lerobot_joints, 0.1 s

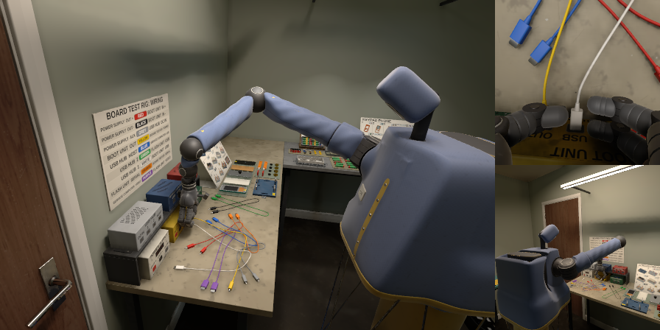R joints 110 30 -122 97 -68 12 69, 814 -198 42, 2 -5 -100, 9 100 -5, 21, tips 0 -22 158, 15 20 160, -15 23 160. Torso joints 637. Base. Camera 531 771 739, 4 -92 -38, -100 -6 5
{"j1.pos": 110.3, "j2.pos": 30.1, "j3.pos": -122.4, "j4.pos": 97.1, "j5.pos": -68.4, "j6.pos": 12.4, "j7.pos": 69.4, "grip.pos": 14, "thumb_x.pos": 0.0, "thumb_y.pos": -22.2, "thumb_z.pos": 158.5, "index_x.pos": 15.2, "index_y.pos": 20.3, "index_z.pos": 160.3, "middle_x.pos": -15.2, "middle_y.pos": 22.5, "middle_z.pos": 160.2, "t1.pos": 636.8, "forward.pos": 0.0, "left.pos": 0.0, "turn_left.pos": 0.0}

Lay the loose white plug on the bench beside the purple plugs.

{"j1.pos": 111.2, "j2.pos": 32.3, "j3.pos": -121.0, "j4.pos": 99.1, "j5.pos": -68.5, "j6.pos": 14.1, "j7.pos": 69.5, "grip.pos": 13, "thumb_x.pos": 0.0, "thumb_y.pos": -21.8, "thumb_z.pos": 158.5, "index_x.pos": 15.2, "index_y.pos": 20.0, "index_z.pos": 160.0, "middle_x.pos": -15.2, "middle_y.pos": 20.9, "middle_z.pos": 160.2, "t1.pos": 636.6, "forward.pos": 0.0, "left.pos": 0.0, "turn_left.pos": 0.0}
